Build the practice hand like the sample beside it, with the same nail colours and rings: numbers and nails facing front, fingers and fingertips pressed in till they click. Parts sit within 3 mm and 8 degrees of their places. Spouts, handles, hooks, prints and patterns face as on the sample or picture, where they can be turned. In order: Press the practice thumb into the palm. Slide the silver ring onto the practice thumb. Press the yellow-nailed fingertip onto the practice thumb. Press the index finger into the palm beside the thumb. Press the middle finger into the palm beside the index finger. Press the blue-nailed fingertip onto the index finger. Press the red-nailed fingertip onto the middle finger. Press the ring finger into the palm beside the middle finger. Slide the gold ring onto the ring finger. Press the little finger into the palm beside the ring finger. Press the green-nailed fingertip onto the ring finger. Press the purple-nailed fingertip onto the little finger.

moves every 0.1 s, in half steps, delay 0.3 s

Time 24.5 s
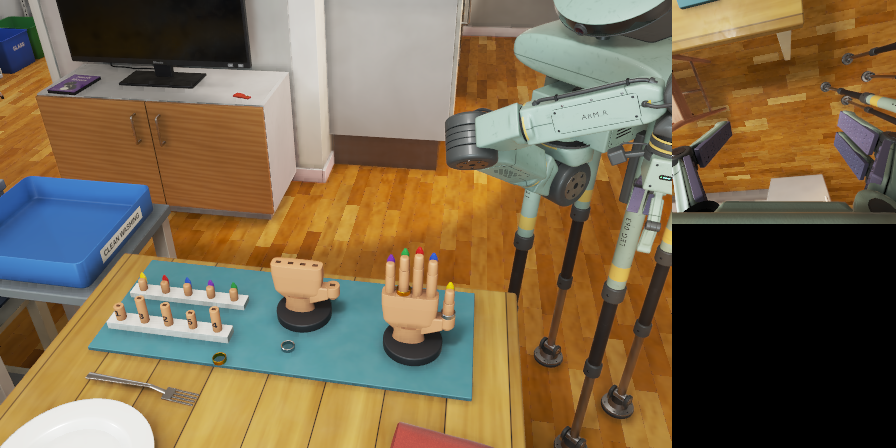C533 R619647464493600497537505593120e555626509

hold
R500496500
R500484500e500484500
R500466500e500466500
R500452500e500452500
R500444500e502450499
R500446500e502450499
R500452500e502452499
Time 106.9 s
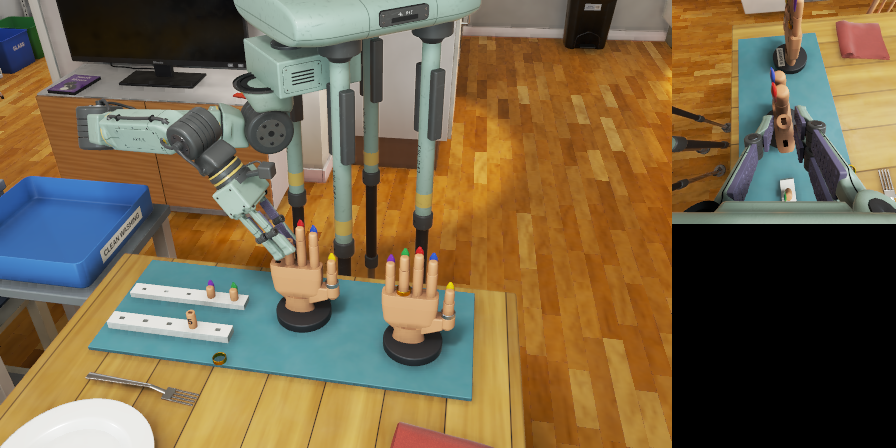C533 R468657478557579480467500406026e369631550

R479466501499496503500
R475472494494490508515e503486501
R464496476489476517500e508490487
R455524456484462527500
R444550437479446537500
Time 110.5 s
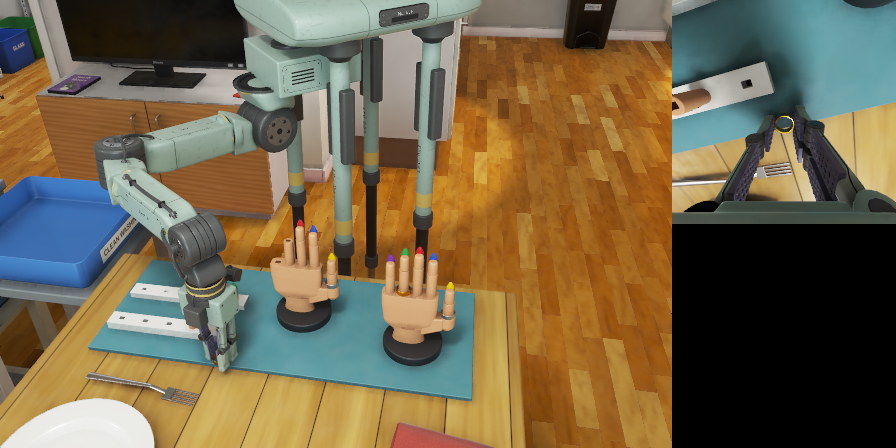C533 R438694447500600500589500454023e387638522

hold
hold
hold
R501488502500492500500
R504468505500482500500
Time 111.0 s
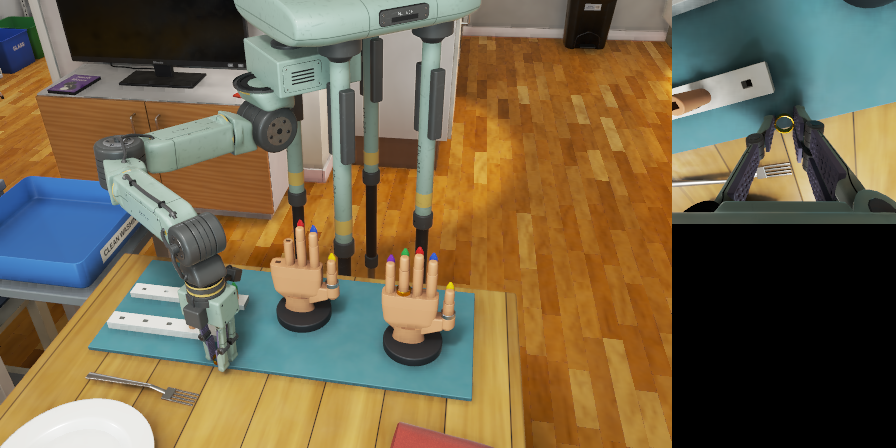C533 R438694447500600500589500454023e387638522

R514434516500460500500e503466503
R525410530500436500500e503454508
R538394544500414500500e504452507
R545392552502402499500e508460504
R551392557503392501500e513444506
R557394561503388501500e518434509
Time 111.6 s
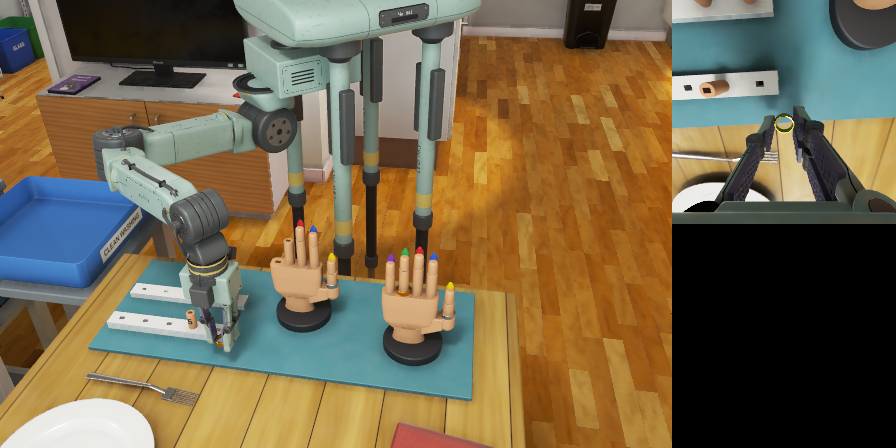C533 R441683450500600499598500480023e387632523

R563398565502388499500e522446501
R565404567502392499500e523468492
R564422563502408499500e525480485
R561444555502424499500e526484483
R552480539502446499500e520484489
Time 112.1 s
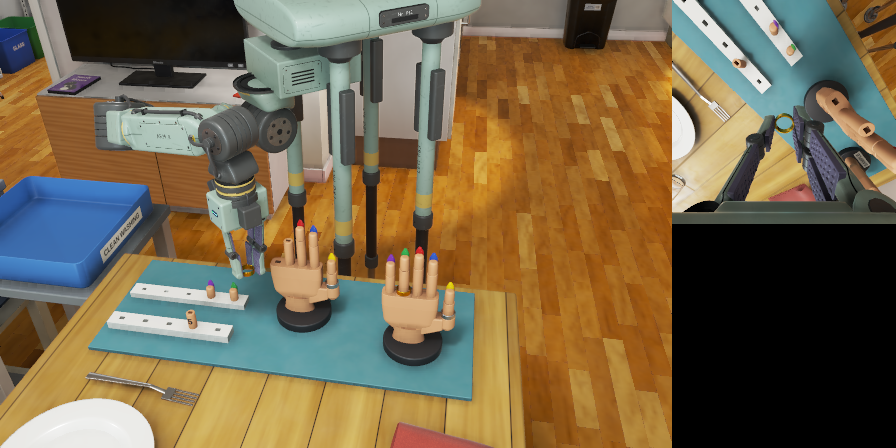C533 R454655465500600500574500567023e390618524

R538514523500466500500e512484498
R524534509500484500500e504494501
R515534501e501508496
R508524497e497510497
R504512499
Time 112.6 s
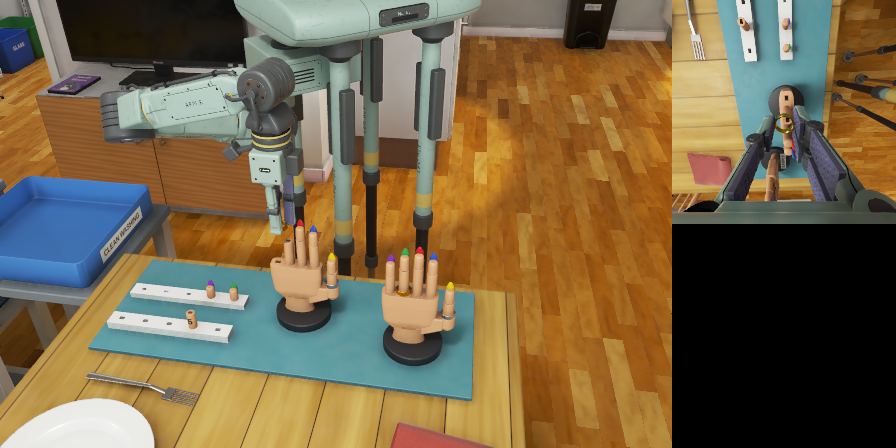C533 R468645477500600500524500597023e395613522

R500504500500500500500
hold
hold
hold
hold
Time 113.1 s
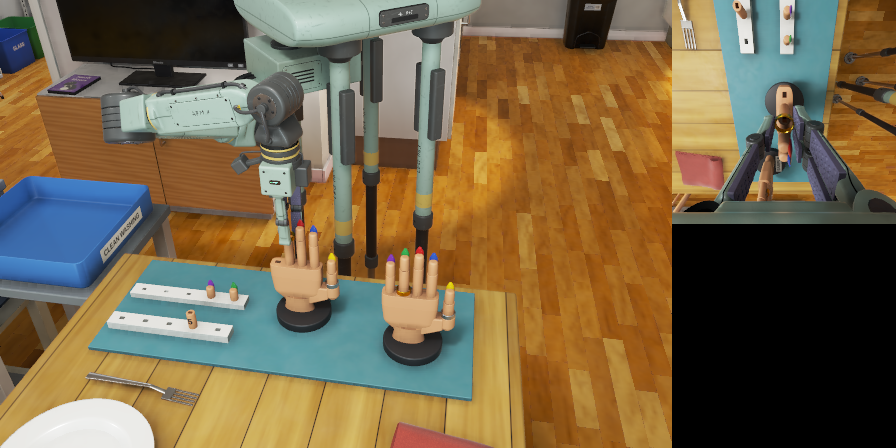C533 R470650477500600500521500598023e395614521

R498502501
R496504501
R498506501
R502508499
R504510499
R502508499
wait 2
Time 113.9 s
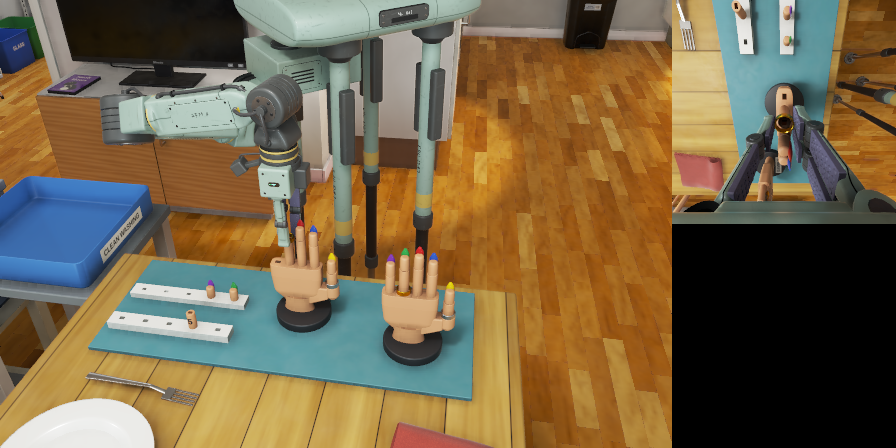C533 R469651477500600500521500598023e395615521

hold
R500508500
R500518500502498499500
R500534500
R500542500500500500500
R500542500
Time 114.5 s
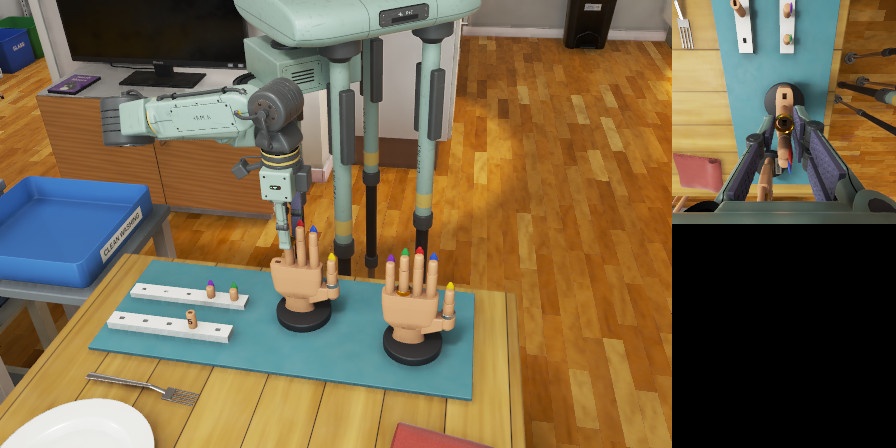C533 R470653477500600500521500598023e395616521

R500534500
R500524500e496506501
R500516500
hold
R500502500
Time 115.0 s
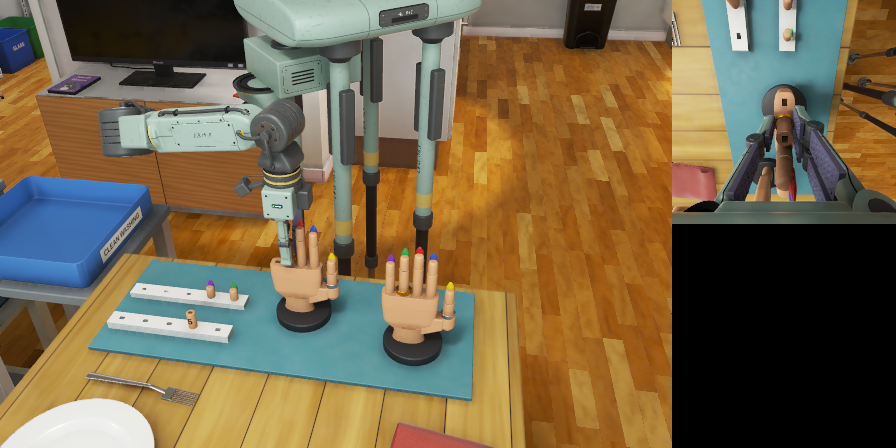C533 R470662477500600500521500598023e393621520

hold
hold
R500502500500500500510
hold
hold
hold
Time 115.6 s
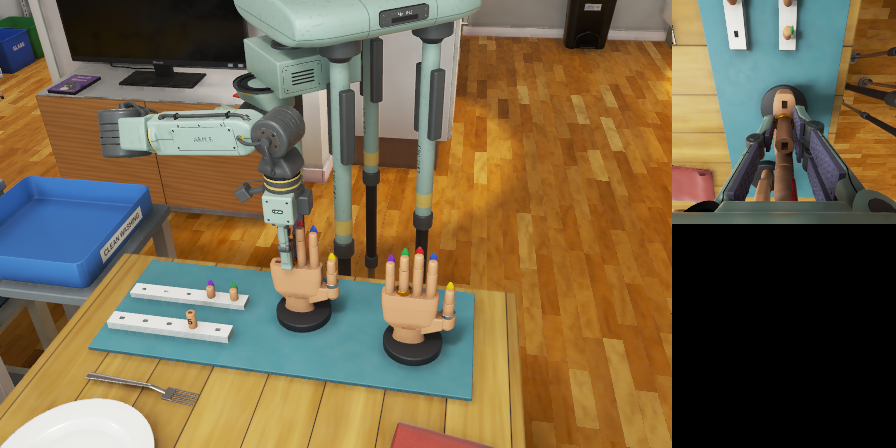C533 R470664477500600500521500598023e393621521

hold
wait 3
R500482500
R500460500
R500434500501500502500
R497424499501500504494e518456504
